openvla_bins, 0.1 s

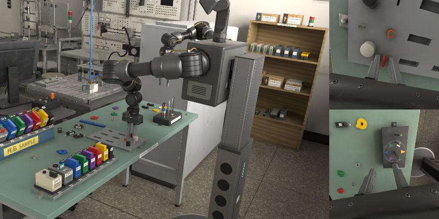R -4 -167 2171, -9 95 31, 96 17 -24, 39. L -186 137 1864, -10 94 31, -89 -22 41, 20. Base. Camera 761, 9 -95 -31

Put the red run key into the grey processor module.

128 128 128 128 128 128 89 128 128 128 128 128 128 46 128 128 128
